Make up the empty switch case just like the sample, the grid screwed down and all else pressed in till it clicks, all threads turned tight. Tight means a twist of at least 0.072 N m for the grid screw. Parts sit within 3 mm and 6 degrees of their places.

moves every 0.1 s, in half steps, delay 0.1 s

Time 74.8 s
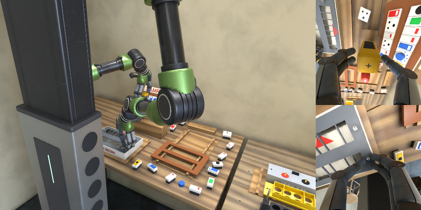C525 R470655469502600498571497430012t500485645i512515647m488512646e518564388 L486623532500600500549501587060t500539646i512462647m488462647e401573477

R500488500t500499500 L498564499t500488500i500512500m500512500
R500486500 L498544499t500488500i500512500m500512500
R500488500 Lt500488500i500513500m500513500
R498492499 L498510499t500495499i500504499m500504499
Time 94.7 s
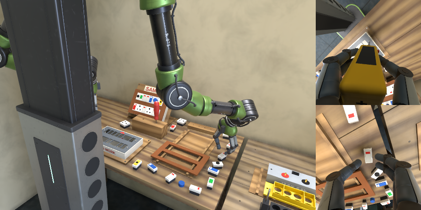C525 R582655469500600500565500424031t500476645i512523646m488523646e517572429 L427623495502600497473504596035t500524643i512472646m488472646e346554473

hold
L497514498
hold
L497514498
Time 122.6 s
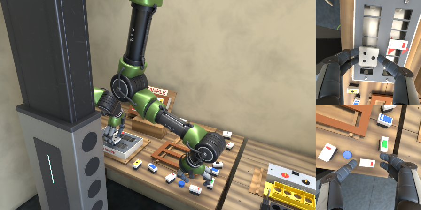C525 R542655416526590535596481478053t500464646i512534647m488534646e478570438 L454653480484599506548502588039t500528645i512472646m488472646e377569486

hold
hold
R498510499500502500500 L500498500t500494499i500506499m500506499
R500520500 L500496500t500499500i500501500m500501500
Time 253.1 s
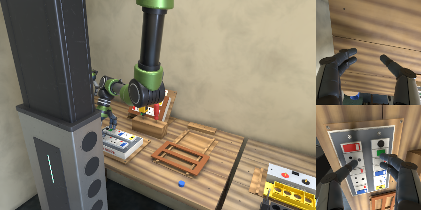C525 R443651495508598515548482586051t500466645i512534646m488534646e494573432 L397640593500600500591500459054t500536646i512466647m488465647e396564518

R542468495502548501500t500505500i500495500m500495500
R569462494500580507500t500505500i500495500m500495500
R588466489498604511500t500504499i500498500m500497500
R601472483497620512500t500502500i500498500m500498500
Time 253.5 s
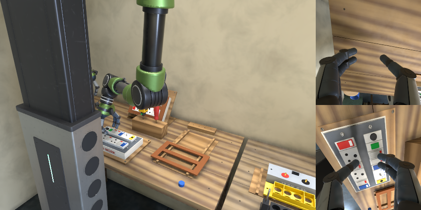C525 R448648495511598514564482574041t500471646i512528646m488528646e497573427 L396640593500600500591500459054t500536646i512466647m488465647e396564518

R605478479496626514500t500505499i500497500m500497500
R611482477498628515500t500500501i500500501m500500501
R619488475500628512500t500499500i500499500m500500501
R631494471502628508500m500501500
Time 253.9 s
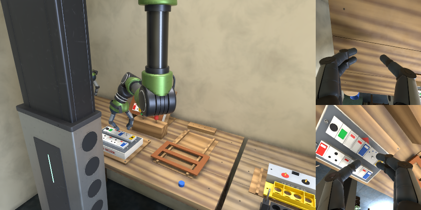C525 R465644492509599504598490519034t500475645i512526647m488526647e503573412 L397640593500600500591500459054t500536646i512466647m488465647e396564518

R641502465503630502500
R651510457502630497500m500500499
R651516449500630493500
R646522445495628492500
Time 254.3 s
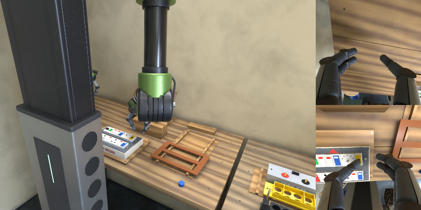C525 R486644487507600499587494451036t500473645i512526646m488526647e500569395 L397640593500600500591500459054t500536646i512466647m488465647e396564518

R638524442496628495500
R632524441498628496500
R627524438503628499500
R624526436508628498500
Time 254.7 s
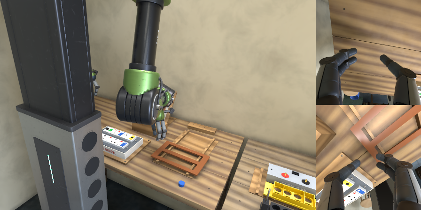C525 R508647479504600492535491407036t500473645i512526646m488526646e489565387 L397640593500600500591500459054t500536646i512466647m488465647e396564518

R616530436513622498500
R606536439514610496500
R582536451514586496500
R554534464508556495500
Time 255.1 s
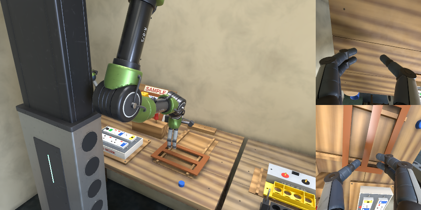C525 R526651470498600496469496405036t500473645i512526646m488526646e475563389 L397640593500600500591500459054t500536646i512466647m488465647e396564518

R528524480
R512516488
hold
R502502497501500498500
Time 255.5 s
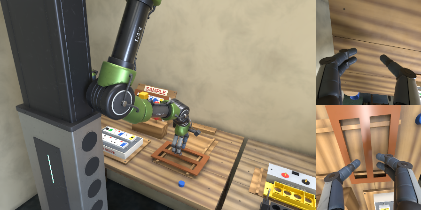C525 R532655466499600500447499415036t500473645i512526646m488526646e471564392 L397640593500600500591500459054t500536646i512466647m488465647e396564518

hold
R499500497
hold
hold
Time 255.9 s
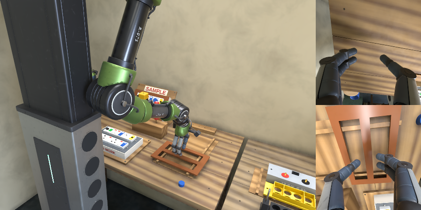C525 R533656466500600500447500415036t500473645i512526646m488526646e471563392 L397640593500600500591500459054t500536646i512466647m488465647e396564518

hold
R502510497
R502522497
R504536498
R503546499t500504500i500496500m500497500
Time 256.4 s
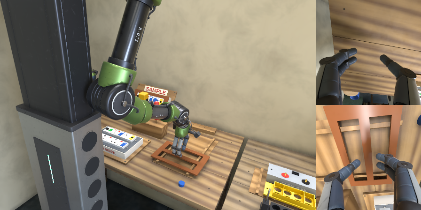C525 R533658465500600500447500415036t500473645i512526646m488526646e471564393 L397640593500600500591500459054t500536646i512466647m488465647e396564518

R503542499t500511500i500488500m500489500
R501530498t500511500m500489500
R499516497t500502500i500499500m500499500
Rt500502499i500498499m500499500
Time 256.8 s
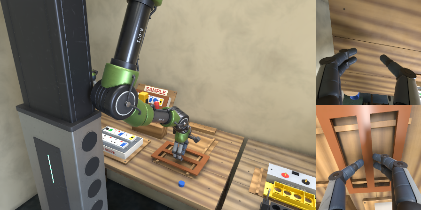C525 R533664466500600500447500415019t500481646i512518647m488518647e473565395 L397640593500600500591500459054t500536646i512466647m488465647e396564518

Rt500506497i500494497m500496498
Rt500510496i500492497m500493497
Rt500508497m500494498
Rt500508497i500492498m500494498
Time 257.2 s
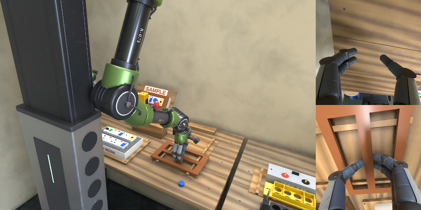C525 R533664466500600500447500415018t500482644i512517646m488517646e473565395 L397640593500600500591500459054t500536646i512466647m488465647e396564518

hold
hold
R501496498
R501490498
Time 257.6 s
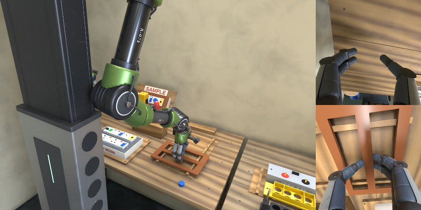C525 R533664466500600500447500415017t500483644i512517646m488517646e473565395 L397640593500600500591500459054t500536646i512466647m488465647e396564518

R497470501497496501500
R492452505496486500500
R479434516489462498500
R464426525486436496500
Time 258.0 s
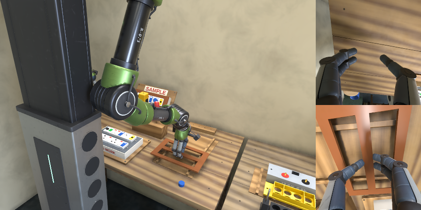C525 R532660466500600499450499413017t500483644i512517646m488517646e473565394 L397640593500600500591500459054t500536646i512466647m488465647e396564518

R450426529483416497500
R442430528485406498500
R433440523489402503500
R427448517495402509500
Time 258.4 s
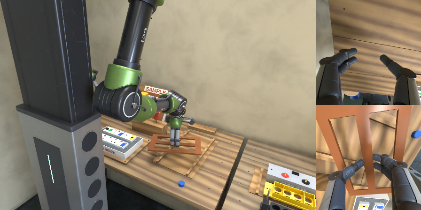C525 R525649470505599491490491401017t500483644i512517646m488517646e477564389 L397640593500600500591500459054t500536646i512466647m488465647e396564518

R418456512501402514500
R413466509506402517500
R410476512509402519500
R408484515512402519500
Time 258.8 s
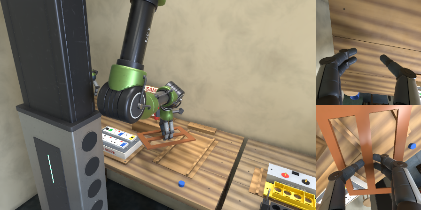C525 R513642473504600493542492410017t500483644i512517646m488517646e480564386 L397640593500600500591500459054t500536646i512466647m488465647e396564518

R408490518511402516500
R409496521509402512500
R411502522507402509500
R411506522505402508500
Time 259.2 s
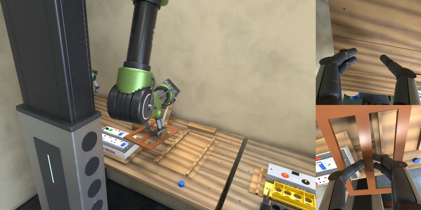C525 R498640476499600498582500443017t500483644i512517646m488517646e486565387 L397640593500600500591500459054t500536646i512466647m488465647e396564518

R412510523502402504500
R412510523503400502500
R412512523503400499500
R411514524503400499500
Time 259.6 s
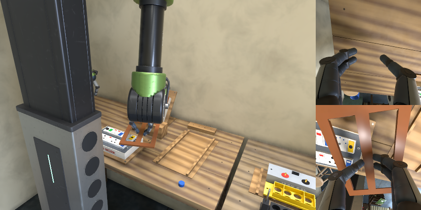C525 R485642480499600499600501493017t500483644i512517646m488517646e496568393 L397640593500600500591500459054t500536646i512466647m488465647e396564518

R410514526501402498500
R408514527501402498500
R404514529501402498500
R403514531500402500500
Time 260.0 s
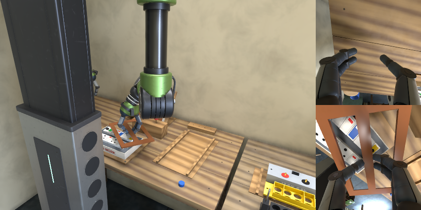C525 R471644484501600500589499545017t500483644i512517646m488517646e502572406 L397640593500600500591500459054t500536646i512466647m488465647e396564518

R404518529499408502500
R413522525499418502500
R438524515499442502500
R464522506499466502500
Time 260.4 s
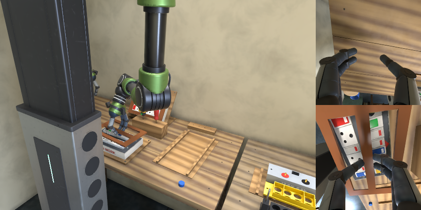C525 R456648489501600501558499582017t500483644i512517646m488517646e499573423 L396640593500600500591500459054t500536646i512466647m488465647e396564518

R486514501
hold
hold
hold
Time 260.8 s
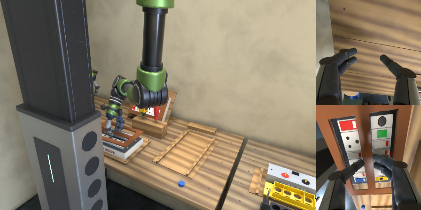C525 R453650490500600500549500587017t500483644i512517646m488517646e497573429 L397640593500600500591500459054t500536646i512466647m488465647e396564518

hold
hold
hold
hold
hold
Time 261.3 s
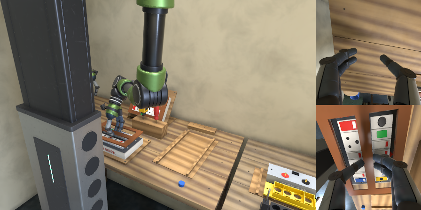C525 R453650490500600500549500587017t500483644i512517646m488517646e497573429 L396640593500600500591500459054t500536646i512466647m488465647e396564518

R501500498
R501502498501502503500
R500506500501504503500t500507499i500491497
R500508500
R501508498501502503500
R501506498t500509497m500494499
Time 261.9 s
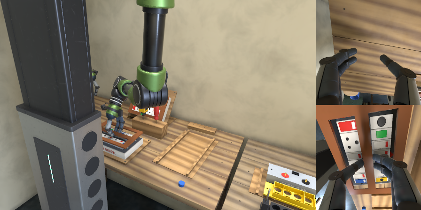C525 R453651490499600500550500586018t500482645i512516646m488517646e497573429 L397640593500600500591500459054t500536646i512466647m488465647e396564518

hold
hold
hold
R499500497t500507498i500494498m500495499
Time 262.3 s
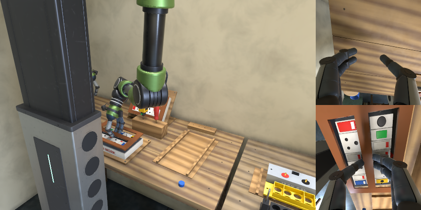C525 R453652490498600500551501586017t500482645i512516646m488517646e497573429 L397640593500600500591500459054t500536646i512466647m488465647e396564518

Rt500502499i500498499m500498499
Rt500499500i500501500m500501500
Rt500498500i500502500m500502500
Rt500497500i500503500m500504500
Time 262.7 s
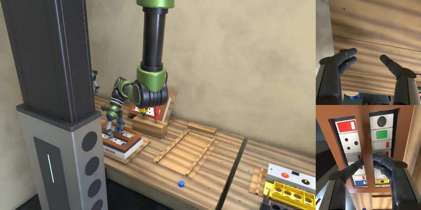C525 R453652490498600500551501586019t500481645i512517646m488518646e497573429 L397640593500600500591500459054t500536646i512466647m488465647e396564518

Rt500496500i500504500m500505500
Rt500494500i500507500m500506500
Rt500495500m500505500
hold
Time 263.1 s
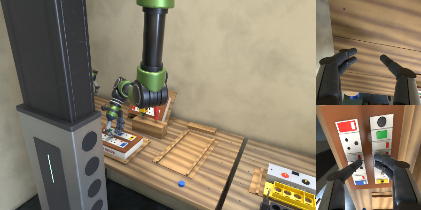C525 R453652490498600500551501586029t500476645i512522646m488523646e497573429 L397640593500600500591500459054t500536646i512466647m488465647e396564518

Ri500502500
hold
R501498498
R501496498
R501492498
R503486499503500499500
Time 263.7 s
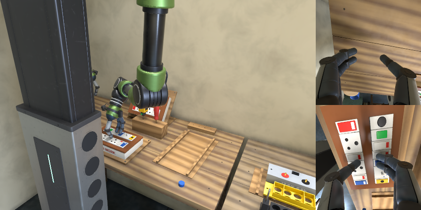C525 R453652490498600500551501586036t500473645i512526646m488526646e497573429 L397640593500600500591500459054t500536646i512466647m488465647e396564518

R508480507512500491500
R511476516525498482500
R512480523534498478500
R513488522535496476500
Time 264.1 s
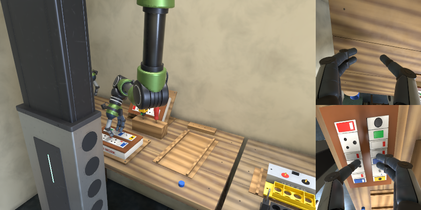C525 R454649491501600505550495586036t500473645i512526646m488526646e498573427 L397640593500600500591500459054t500536646i512466647m488465647e396564518

R510502515526498483500
R507516509
R504526500
R502530497
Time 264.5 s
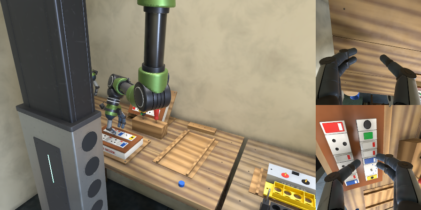C525 R456649495512597520548477585036t500473645i512526646m488526646e499573424 L397640593500600500591500459054t500536646i512466647m488465647e396564518

R503530495
R503528495
R503524495
Rt500497501
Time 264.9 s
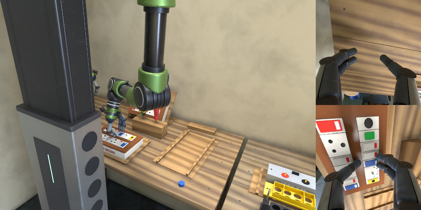C525 R456652495512597521548476585033t500476644i512526646m488526646e499573425 L397640593500600500591500459054t500536646i512466647m488465647e396564518

R505518499t500495502
Rt500493503
Rt500492504
Rt500491504
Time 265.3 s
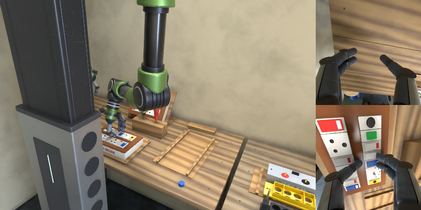C525 R455653494511597520548477585031t500478643i512526646m488526646e498573425 L396640593500600500591500459054t500536646i512466647m488465647e396564518

Rt500490505
Rt500489505
hold
R505514499t500488504
